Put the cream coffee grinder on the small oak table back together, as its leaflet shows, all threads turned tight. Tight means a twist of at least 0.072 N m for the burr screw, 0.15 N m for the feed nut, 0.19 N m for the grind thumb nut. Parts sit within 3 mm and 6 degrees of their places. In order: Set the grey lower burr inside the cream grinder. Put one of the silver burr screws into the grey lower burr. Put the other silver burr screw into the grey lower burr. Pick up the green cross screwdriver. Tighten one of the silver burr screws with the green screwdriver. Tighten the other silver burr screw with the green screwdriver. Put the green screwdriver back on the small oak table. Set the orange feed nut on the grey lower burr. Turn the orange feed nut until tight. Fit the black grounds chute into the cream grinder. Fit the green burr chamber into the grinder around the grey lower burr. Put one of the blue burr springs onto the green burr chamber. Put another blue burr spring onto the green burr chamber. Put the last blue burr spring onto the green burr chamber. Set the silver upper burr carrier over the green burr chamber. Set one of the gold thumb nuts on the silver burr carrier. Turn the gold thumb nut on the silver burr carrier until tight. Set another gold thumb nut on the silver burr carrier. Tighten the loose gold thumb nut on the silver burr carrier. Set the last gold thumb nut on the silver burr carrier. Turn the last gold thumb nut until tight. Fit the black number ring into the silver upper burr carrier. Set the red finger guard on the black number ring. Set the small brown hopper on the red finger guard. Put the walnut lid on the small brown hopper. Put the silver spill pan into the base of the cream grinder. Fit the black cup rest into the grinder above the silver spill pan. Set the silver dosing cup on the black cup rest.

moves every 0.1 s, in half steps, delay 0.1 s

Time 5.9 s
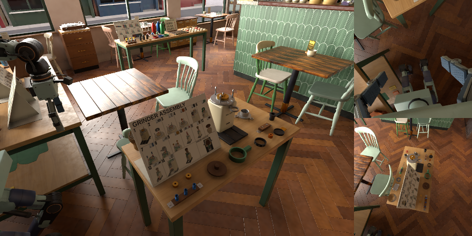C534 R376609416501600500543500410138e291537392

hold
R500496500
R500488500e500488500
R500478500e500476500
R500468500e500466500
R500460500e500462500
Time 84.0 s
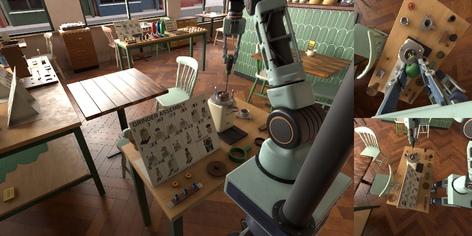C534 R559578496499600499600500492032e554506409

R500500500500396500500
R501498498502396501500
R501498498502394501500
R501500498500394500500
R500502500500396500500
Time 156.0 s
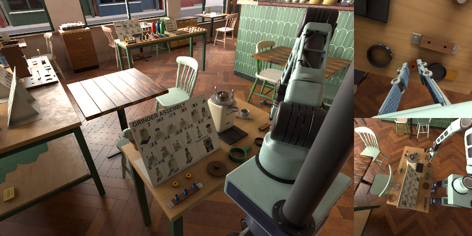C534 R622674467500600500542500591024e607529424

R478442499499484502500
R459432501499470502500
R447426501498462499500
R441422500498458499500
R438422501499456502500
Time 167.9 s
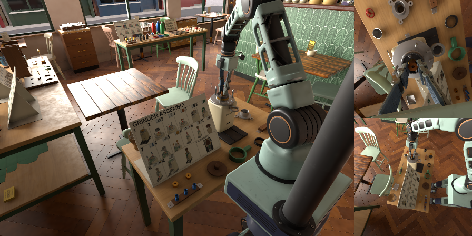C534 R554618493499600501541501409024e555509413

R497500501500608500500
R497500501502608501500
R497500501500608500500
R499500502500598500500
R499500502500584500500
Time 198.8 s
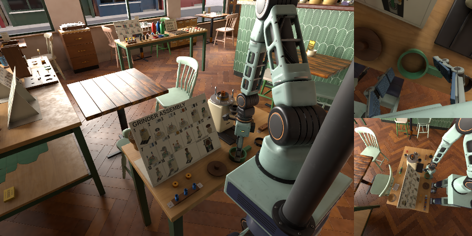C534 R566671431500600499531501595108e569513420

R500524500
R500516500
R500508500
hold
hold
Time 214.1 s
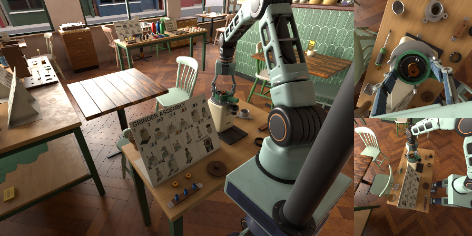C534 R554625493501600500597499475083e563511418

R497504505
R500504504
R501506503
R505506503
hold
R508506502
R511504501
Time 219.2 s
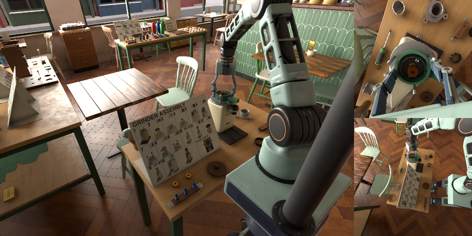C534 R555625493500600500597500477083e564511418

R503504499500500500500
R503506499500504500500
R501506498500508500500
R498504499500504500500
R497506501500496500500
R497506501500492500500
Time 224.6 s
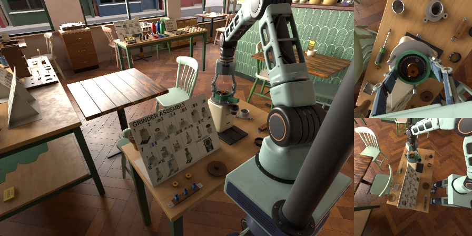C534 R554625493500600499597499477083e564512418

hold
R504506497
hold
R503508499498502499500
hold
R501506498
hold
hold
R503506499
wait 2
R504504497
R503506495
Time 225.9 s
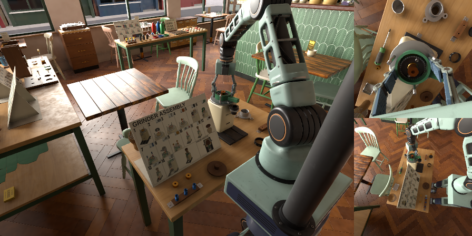C534 R554625493501600499597499476083e563512418

R502506496
R500506496
hold
R499504497
hold
R498506499
hold
R500506500
R501506503
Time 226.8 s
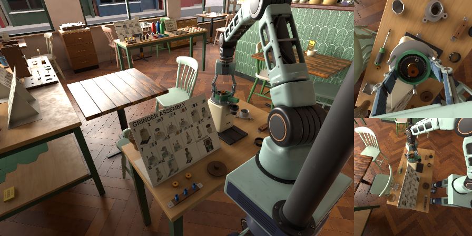C534 R554625493501600499597499476083e563512418

R502506501
hold
R504504500
hold
R505506498
R506506497500500500500
hold
R506506494
R507506492
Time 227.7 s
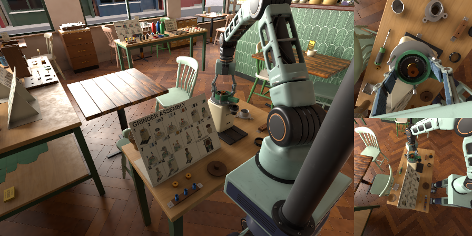C534 R554625493501600498597499476083e563512418

R506506489
hold
R503506490
R501506494
R500506496
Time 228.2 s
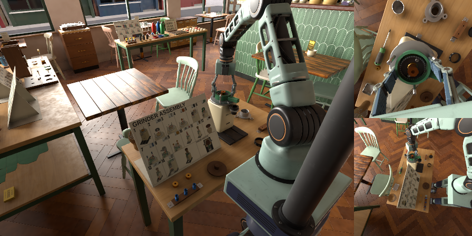C534 R554625493501600499597499476083e563511418

R500506500
R499506502499498502500
hold
R498504504
hold
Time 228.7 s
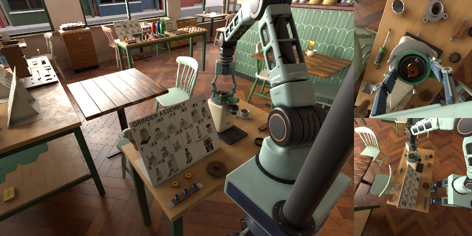C534 R554625493501600498597499477083e563512418

R497506501
R497506501
R496504503
hold
R495506502
R494506503
R492504507
hold
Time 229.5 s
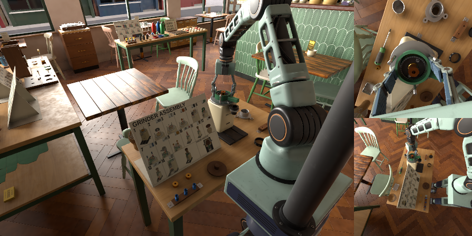C534 R554625493501600498597499477083e563512419

R495506509
hold
R496504512
R500504513
R501504514500498500500
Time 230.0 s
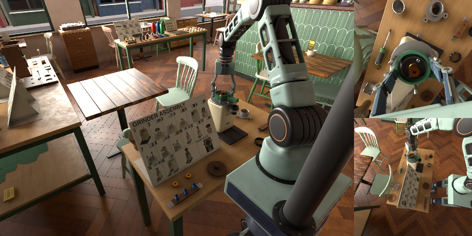C534 R554625493501600498597499476083e563513419

R501504510500498500500
R502504505503500499500
R503502504503502499500
R502500501500506500500
R501498498500508500500
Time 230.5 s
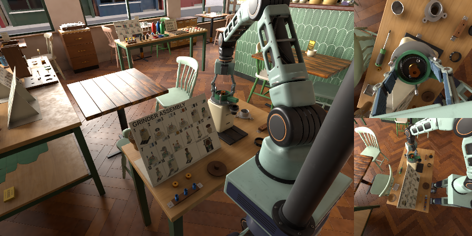C534 R554625494501600499596498474083e562512419

R499496497502506501500
R499498497
R501502498
R502506501
R500508500
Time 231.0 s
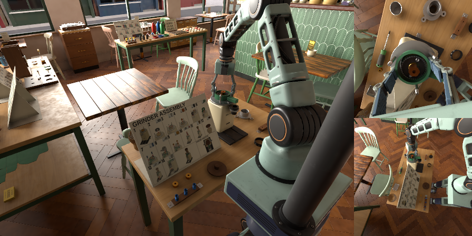C534 R554625493501600499595499470083e563512418

R500506500500500500500
hold
R503506499
hold
R504506500
R506506501
R507506499
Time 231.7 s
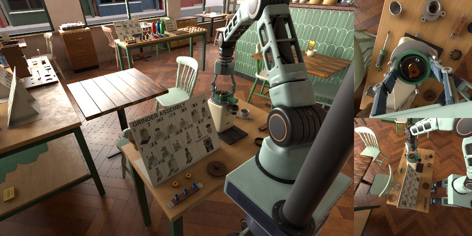C534 R554625493501600498595498470083e562512418

R508506498
hold
R505506496
R507506495
R509506491
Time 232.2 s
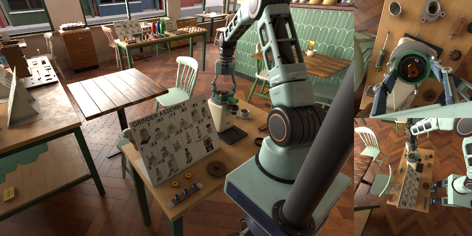C534 R555625493501600499595498470083e562512418

R510506490
R508506489
R508506489
R507506490
R504506493498502499500
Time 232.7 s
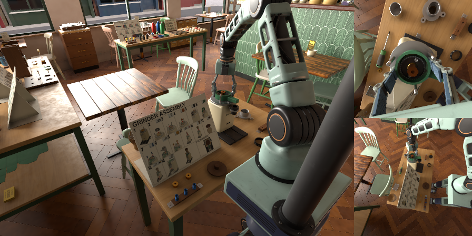C534 R555625493501600500595499470083e563511417

R503508495
R501506498498500499500
R500502500
R501500503
hold
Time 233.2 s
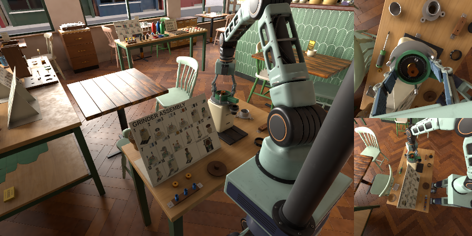C534 R555625493501600499595499470083e562511418

R499502502
R500504500
hold
R500506500
hold
hold
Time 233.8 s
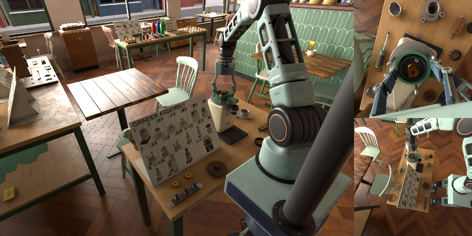C534 R555625493502600499595498470083e562512418

R500508500
R500506500
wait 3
R499506497
hold
R497506496
R496504495
hold
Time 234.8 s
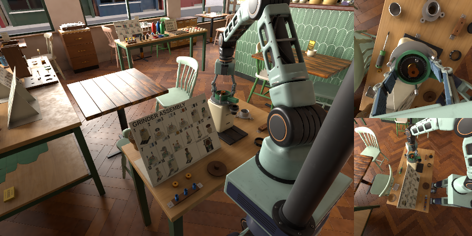C534 R554625493502600499595498470083e562512418

R494506494
R493506496
R492506498
R489504499
R488504498
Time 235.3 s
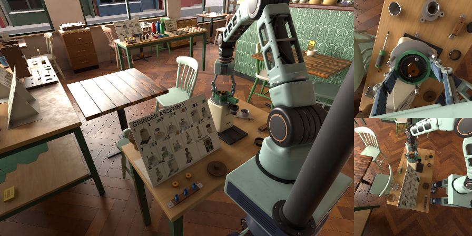C534 R554625493503600499595497470083e561512418

R489504499
R494506499
R496506500
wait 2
R496506500501500503500
R493504501
R490506501
R487506502
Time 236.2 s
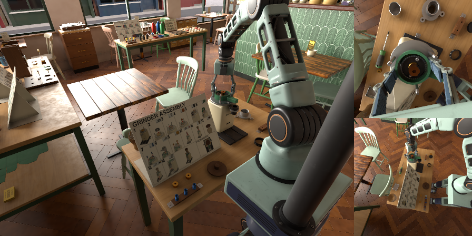C534 R554625493503600499595497469083e561512418

R487504502
R486504504
R485506503
R485506503
R484504505
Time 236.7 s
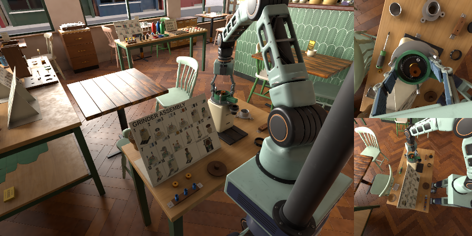C534 R553625494503600499595497469083e561512418

hold
R487500502
R492498502
R495498502
R496500500
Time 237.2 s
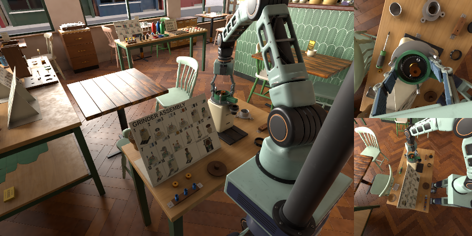C534 R553625494502600499595497469083e561512418

R496504498
hold
R498506499
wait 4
R500506500
R501504503
R501506503
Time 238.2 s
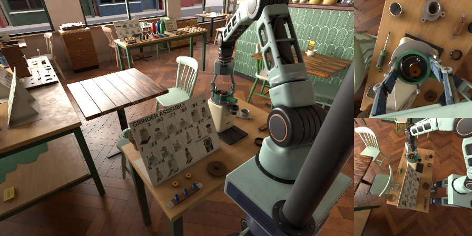C534 R553625494502600499595498469083e561512418

hold
R504506505
hold
R505504507
R506504506
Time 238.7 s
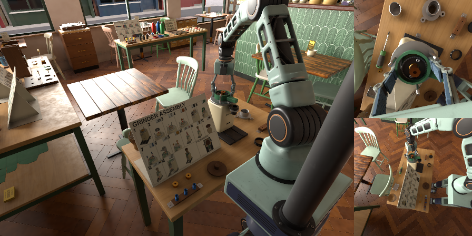C534 R554625494502600499595498469083e562513419

R508504507
R509504509
R505504507
hold
R508504507
R510504507
R511504506
R512504504
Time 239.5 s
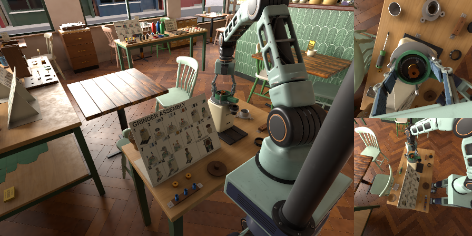C534 R555625494502600498595498469083e562513419

R511502501502502501500
R506500501
R504498500501502498500
R501500498501502498500
R500502500
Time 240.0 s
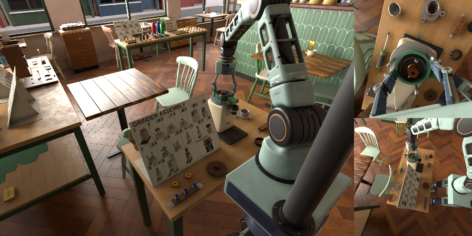C534 R555625494501600499595499468083e563512418

R498504499
hold
hold
R501506498
R500506496
R501506494
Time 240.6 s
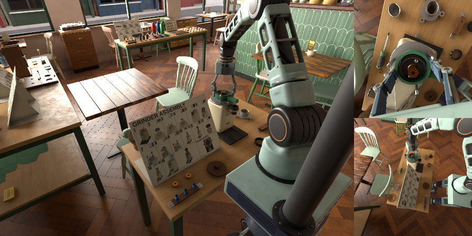C534 R555625494501600499595499468083e562512418

hold
R500506491
R500506491
hold
hold
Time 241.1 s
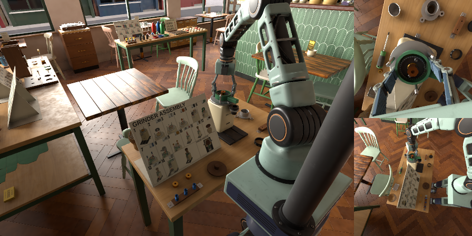C534 R555625493501600500595499468083e562511417

R500498496502500501500
R501496494504502500500
R499496493508504498500
R497496494511502497500
hold
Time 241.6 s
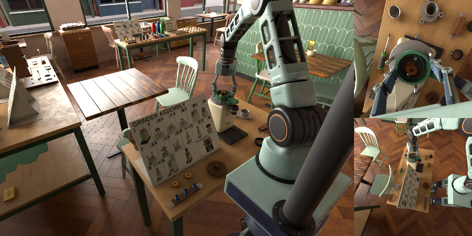C534 R555624492502600505594500466083e562509415

hold
hold
R500498500500502500500
hold
hold
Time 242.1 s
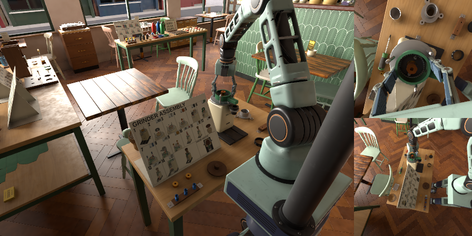C534 R554624492502600507594500465083e561508413

hold
R499500502
R499502506501498498500
R500504504
R499506502
R500506500
R500506500
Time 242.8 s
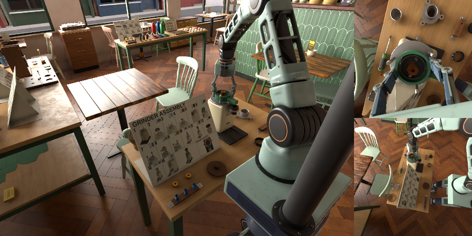C534 R554625493503600508594500466083e561508414

R500504500
R500504500
hold
hold
R500500500
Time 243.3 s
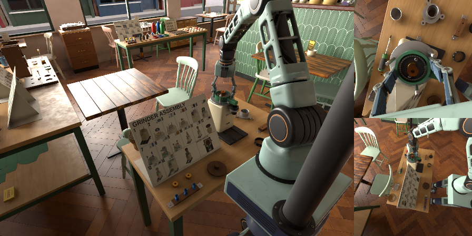C534 R554626493502600508594501466083e561508414

hold
hold
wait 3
R500500500500500500510
hold
hold
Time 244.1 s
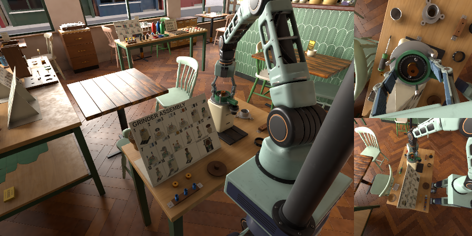C534 R554626493502600508594500466084e561508414

hold
hold
hold
R499480497
R497460496498500499460
R498448487499500497460
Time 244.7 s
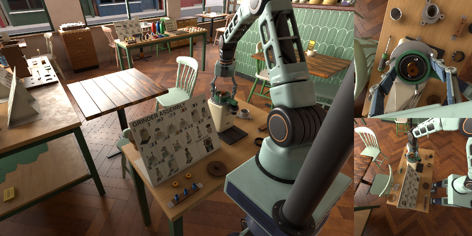C534 R554624492503600508594500466093e561508413

R495448475499498497460
R489464444497494496460
R487486415497492494463
R484502403495490493500
R483512400492490493500
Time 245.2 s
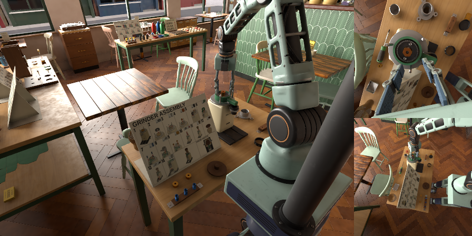C534 R552614480506600507595496470046e561499401

R484528396485494494500
R480536403485496494500
R472544408483496493500
R465546413484498496500
R454546421488500498500
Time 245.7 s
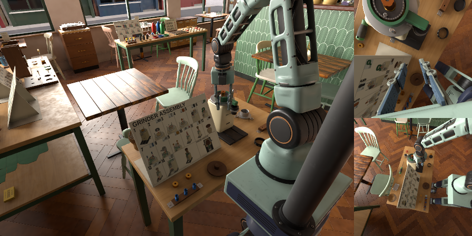C534 R547621453512599497597488477038e558495392

R443544428493502501500
R432544432498504504500
R429542434502504505500
R429540434501504507500
R431540431502506508500
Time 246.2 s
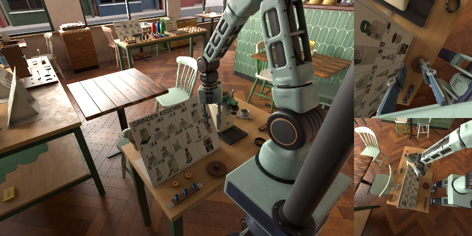C534 R531634433511599492596488475038e551496391

R437538427503506506500
R442536421503506506500
R450536416502508505500
R457536411502510505500
R467536409503510506500
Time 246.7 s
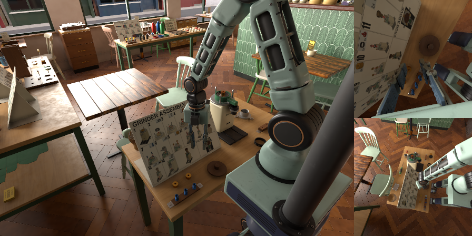C534 R514645412505600494595493469038e541498387

R477534408504510505500
R487534407504510505500
R496532411505510503500
R502534437504508502500
R503534470
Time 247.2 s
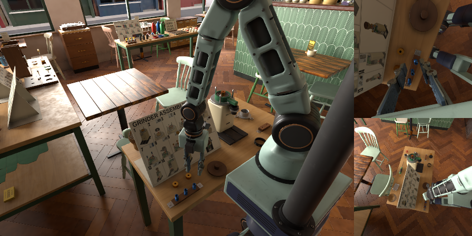C534 R508654386501600499592498460038e529500376

R503522490499502502500
hold
hold
hold
R496518503500498500500
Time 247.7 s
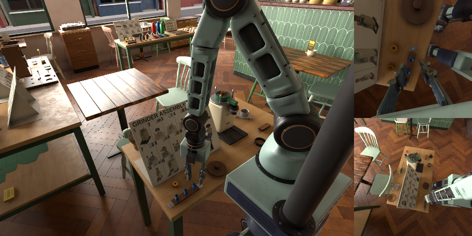C534 R509659382500600500591499458038e524503376

R495534502502498501500
R495540502
R497538501
R500530500
R500520500
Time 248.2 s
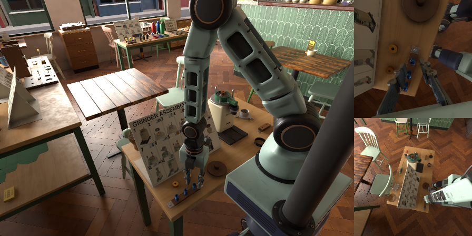C534 R508667383500600500591500459038e516510379

R500510500
hold
hold
R500500500500500500471
hold
